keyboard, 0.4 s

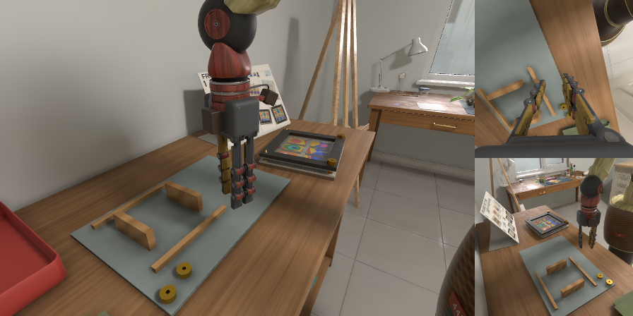R -10 261 393, 1 100 1, 59 0 -81, 38. Base. Camera 1218, -1 44 90, 100 1 0

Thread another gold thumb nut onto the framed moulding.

> a50 f1 s57 q34
